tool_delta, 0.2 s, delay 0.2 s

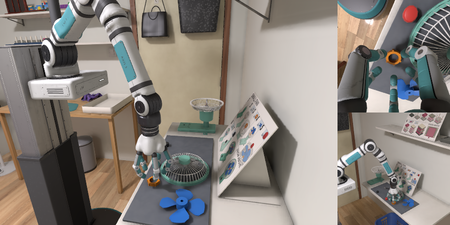R -72 445 641, 0 100 0, 79 0 -61, 58, tips 0 -37 146, 35 -12 146, 22 30 146, -21 30 146, -35 -11 146. Base. Camera 1405, -1 33 94, 100 3 0

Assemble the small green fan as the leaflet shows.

R500500523500500499493t500505499i494502499m497495499r503495499l506502499
